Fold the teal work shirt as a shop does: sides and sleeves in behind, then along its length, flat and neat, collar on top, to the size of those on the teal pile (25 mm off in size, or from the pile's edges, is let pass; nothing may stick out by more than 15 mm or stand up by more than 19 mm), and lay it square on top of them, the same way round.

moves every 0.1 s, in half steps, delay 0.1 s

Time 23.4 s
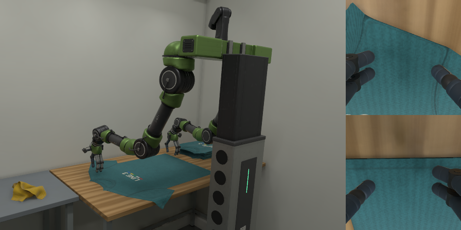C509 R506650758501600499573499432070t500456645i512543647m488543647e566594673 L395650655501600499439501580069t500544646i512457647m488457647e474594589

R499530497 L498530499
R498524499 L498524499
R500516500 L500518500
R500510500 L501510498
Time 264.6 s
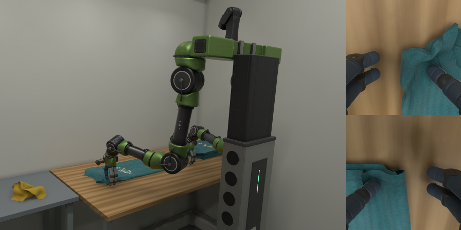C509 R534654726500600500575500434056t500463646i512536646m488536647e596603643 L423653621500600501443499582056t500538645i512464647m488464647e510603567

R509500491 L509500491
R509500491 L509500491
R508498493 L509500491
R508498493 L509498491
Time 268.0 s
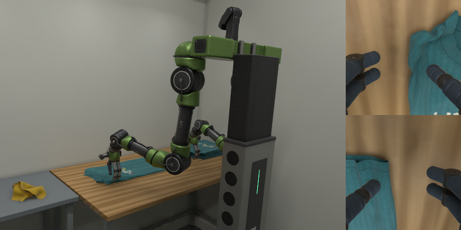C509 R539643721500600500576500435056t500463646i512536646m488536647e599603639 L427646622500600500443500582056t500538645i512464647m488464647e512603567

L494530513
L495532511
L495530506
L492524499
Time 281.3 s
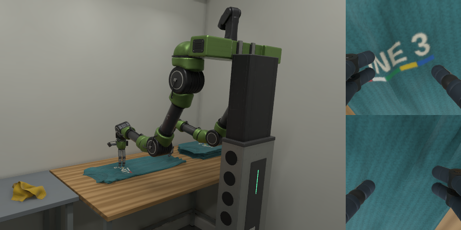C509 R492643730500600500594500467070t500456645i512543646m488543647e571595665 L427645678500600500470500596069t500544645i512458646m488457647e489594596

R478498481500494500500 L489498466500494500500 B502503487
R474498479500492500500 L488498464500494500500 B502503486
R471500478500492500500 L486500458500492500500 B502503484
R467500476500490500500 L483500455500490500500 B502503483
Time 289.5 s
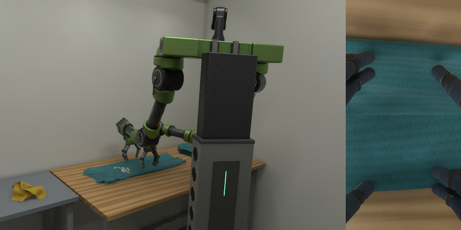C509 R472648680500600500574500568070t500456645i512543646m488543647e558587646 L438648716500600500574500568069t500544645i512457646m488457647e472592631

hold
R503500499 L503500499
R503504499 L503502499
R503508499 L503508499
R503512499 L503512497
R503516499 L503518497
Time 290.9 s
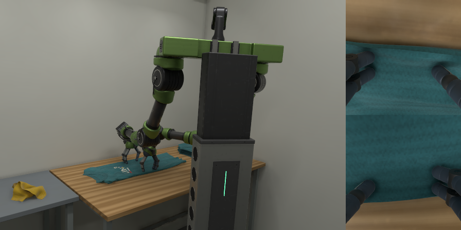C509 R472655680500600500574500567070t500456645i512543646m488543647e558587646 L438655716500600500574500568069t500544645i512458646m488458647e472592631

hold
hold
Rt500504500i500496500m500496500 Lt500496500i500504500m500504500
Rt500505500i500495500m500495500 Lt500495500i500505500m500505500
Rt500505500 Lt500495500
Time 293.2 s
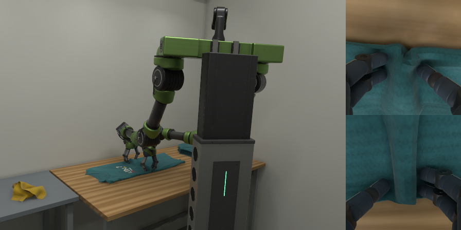C509 R471655680500600500574500568032t500476646i512526646m488524647e557587647 L438655716500600500574500568033t500524646i512475646m488474646e472592631

Rt500506500i500496500m500495500 Lt500495500i500505500m500504500
Rt500506500i500494500m500495500 Lt500495500m500504500
Rt500506500i500494500m500495500 Lt500495500i500505500m500504500
Rt500506500i500495500m500495500 Lt500495500i500505500m500504500
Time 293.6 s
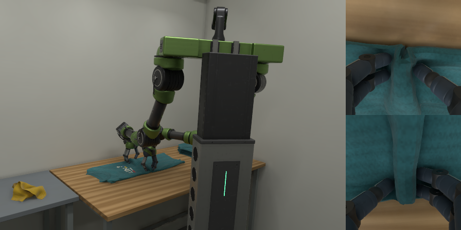C509 R471655680500600500574500567022t500481646i512522647m488519647e557587646 L439655716500600500574500568024t500520646i512478646m488478646e472592631

Rt500506500i500494500m500495500 Lt500495500i500505500m500504500
Rt500507500i500494500m500494500 Lt500495500i500505500m500504501
Rt500507499i500494500m500494500 Lt500494500i500505500m500504501
Rt500502499i500494500m500494500 Lt500494500i500505500m500505500
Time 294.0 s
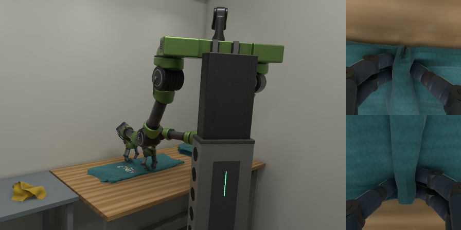C509 R471655680500600500574500567012t500487647i512517647m488515647e557587647 L439655716500600500574500568017t500516646i512482647m488481647e472592631

Rt500500499i500493499m500493499 Lt500499500i500506500m500506500
Ri500493499m500493499 Lt500500499i500507499m500506499
Ri500493499m500493499 Li500507499m500506499
Ri500494499m500493499 Li500507499m500507499
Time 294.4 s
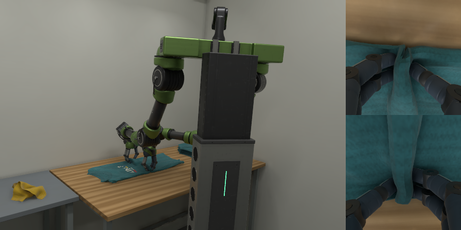C509 R472655680500600500574500567009t500486646i512512647m488511647e557587647 L438655716500600500574500568013t500515646i512485647m488485647e472592631

Ri500494499m500493499 Li500502500
Ri500493499m500498499 Lt500499500i500501499m500506500
Li500501499m500506500
Rt500507497i500495497m500493497 Lt500494498i500506498m500505498
Rt500519491i500486493m500484493 Lt500482492i500516494m500514493
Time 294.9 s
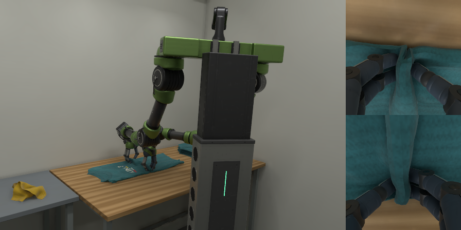C509 R472655680500600500574500567007t500485646i512509647m488509647e557586647 L438655716500600500574500568011t500516646i512486647m488488648e472592631

Rt500529484i500478488m500475488 Lt500471484i500524489m500523488
Rt500531481i500476486m500473485 Lt500470482i500526487m500524487
Ri500476487m500474486
Rt500530482
Lt500474485
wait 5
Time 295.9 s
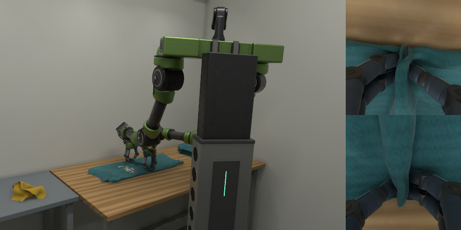C509 R472655680500600500574500567003t500487645i512507646m488508647e557587647 L438655716500600500574500568004t500511643i512490646m488490646e472592631

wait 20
R503500497 L503500499
R505496498 L504496500
R504488500 L504488500
R506480501 L505478502
R507470503 L507468503
R511462505 L508460506
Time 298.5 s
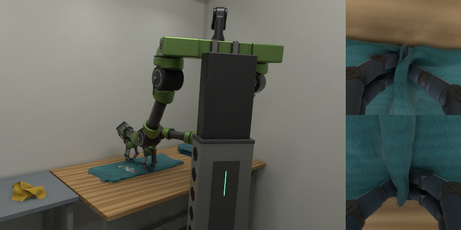C509 R472653680500600500574500568003t500487645i512507646m488507647e558587646 L439653716500600500574500568003t500511643i512490646m488490646e472592631

R512452508 L511452509
R514446508 L512446512
R517442512 L516442514
R518440515 L517440516
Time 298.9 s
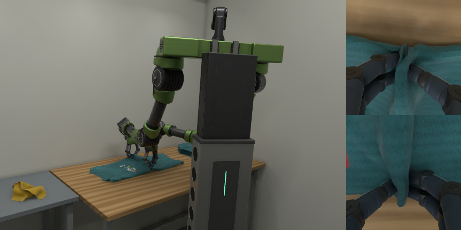C509 R474645681500600500574500567003t500487645i512507646m488507647e560588646 L440645718500600500574500568003t500511643i512490646m488490646e472592632

R520440518 L520440518
R524440520 L521438521
R528442521 L525440522
R529442522 L526442525
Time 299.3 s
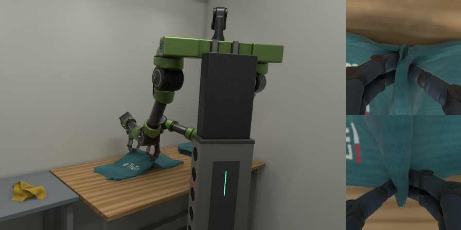C509 R477636684500600500574500568003t500487645i512507646m488507647e561588647 L443636721500600500574500568003t500511643i512490646m488490646e473591634

R530444525 L528444526
R530448525 L529446528
R531452527 L531450529
R532456526 L532454530
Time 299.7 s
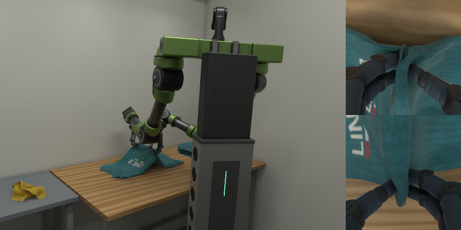C509 R481628688500600500574500568003t500487645i512507646m488507647e562588649 L447628726500600500574500568003t500511643i512490646m488490646e473589638

R532460526 L531460527
R530466525 L529466524
R528472521 L526472521
R524476520 L522476519
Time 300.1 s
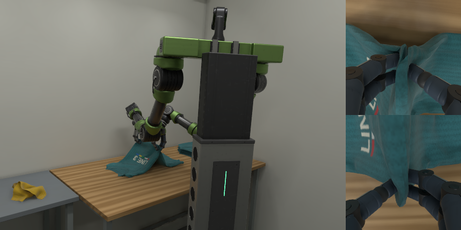C509 R486623693500600500574500567003t500487645i512507646m488507647e564588651 L451623730500600500574500568003t500511643i512490646m488490646e474587641

R518482513 L518480515
R516488509 L515486511
R511492505
hold
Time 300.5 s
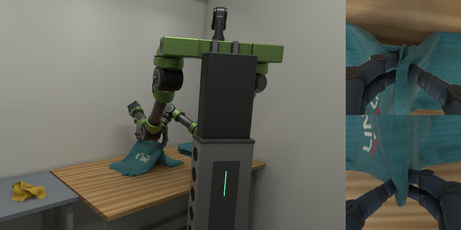C509 R488621695500600500574500567003t500487645i512507646m488507647e564588652 L454621732500600500574500568003t500511643i512490646m488490646e474586643

hold
hold
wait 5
B502496500
B507488500
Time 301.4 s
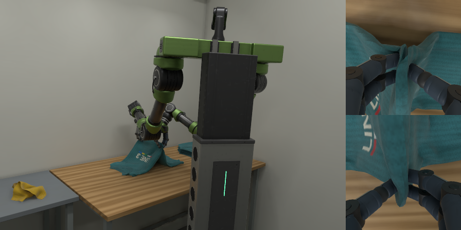C509 R488620695500600500574500567003t500487645i512507646m488507647e565588652 L454620732500600500574500568003t500511643i512490646m488490646e475586644

B512479500
B517471500
B521463500
B525456500
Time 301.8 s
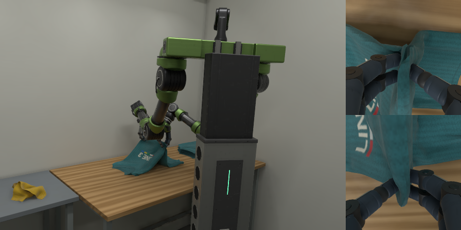C509 R496620702500600500574500567003t500487645i512507646m488507647e574588661 L462620739500600500574500568003t500511643i512490646m488490646e484586653

B528450499
B530446499
B532442500
B534440500
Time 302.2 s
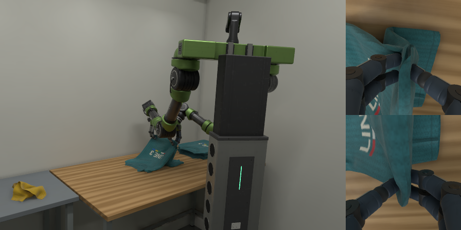C509 R515620719500600500574500567003t500487645i512507646m488507647e593588678 L480620756500600500574500567003t500511643i512490646m488490646e503586670

B535438500
B535438499
B535439499
B533442499
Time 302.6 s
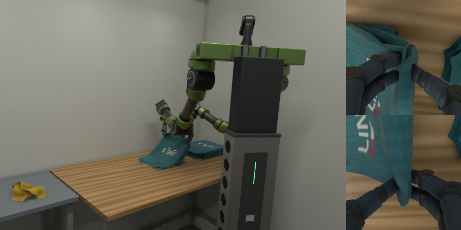C509 R537621739500600500574500567003t500487645i512507646m488507647e616588699 L503621777500600500574500567003t500511643i512490646m488490646e526586690

B531446500
B527451500
B524457500
B520464500
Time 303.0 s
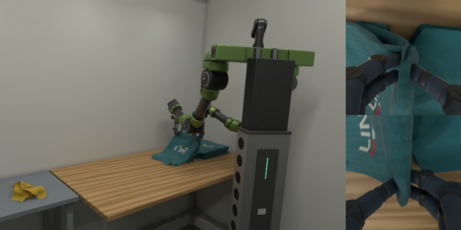C509 R556620757500600500574500567003t500487645i512507646m488507647e634588715 L522620794500600500574500567003t500511643i512490646m488490646e544586706

B517472500
B512480500
B507488500
hold
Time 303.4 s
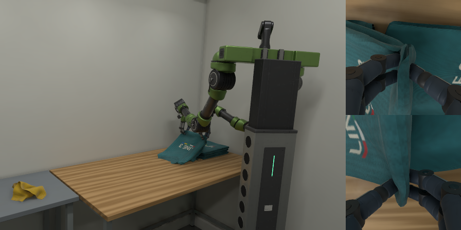C509 R566620765500600500574500567003t500487645i512507646m488507647e641588722 L531620803500600500574500567003t500511643i512490646m488490646e551586714

hold
hold
hold
hold
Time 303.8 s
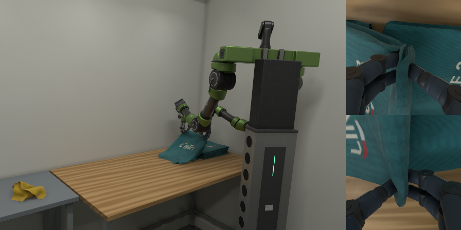C509 R565620765500600500574500567003t500487645i512507646m488507647e641588722 L531620802500600500574500567003t500511643i512490646m488490646e551586714

hold
hold
hold
hold
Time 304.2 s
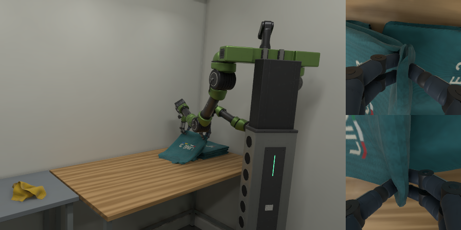C509 R566621766500600500574500567003t500487645i512507646m488507647e641588722 L531620803500600500574500567003t500511643i512490646m488490646e551586714

hold
hold
hold
R504496500 L504496500
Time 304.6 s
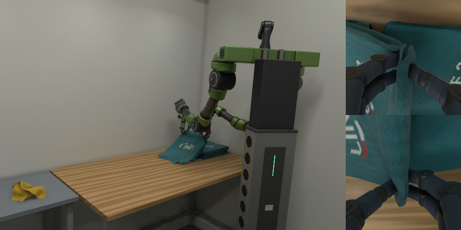C509 R565620765500600500574500567003t500487645i512507646m488507647e641588722 L531620803500600500574500567003t500511643i512490646m488490646e551586714

R506496501 L506494501
R509492504502500501500 L509492504
R512490508 L512490508
R515488511 L515488511501500498500
